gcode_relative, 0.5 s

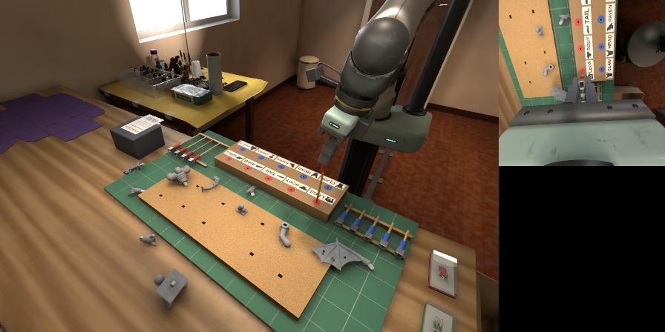R 667 26 176, -2 -19 -98, -100 8 0, 11. Base. Camera 1122 138 491, -66 -44 -61, -56 83 0

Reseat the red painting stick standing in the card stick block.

G91 G1 X-0.1 Y-0.3 Z-12.2 A0.0 B0.0 C0.0 S0.4
